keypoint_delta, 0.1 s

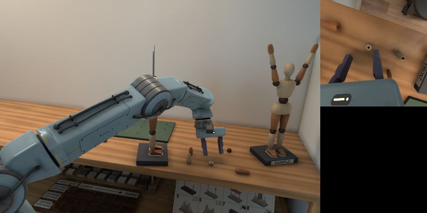R 182 490 863, 12 90 -42, -96 0 -28, 53. Camera 541, 1 34 94, 100 -2 0

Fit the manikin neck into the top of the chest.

R500502499501500500501500499
